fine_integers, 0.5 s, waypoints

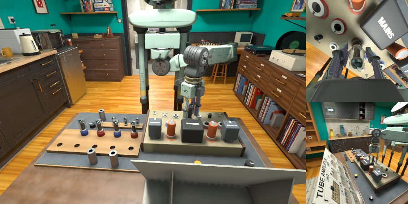R 608 116 131, 0 0 -100, 67 -74 0, 49. Base. Camera 1203 -14 514, -88 -4 -48, -4 100 -2
60774,11624,13079,-29308,-11264,-3,4884,0,0,0

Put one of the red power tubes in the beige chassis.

60779,11627,14967,-29317,-11255,-11,5258,-13,15,0
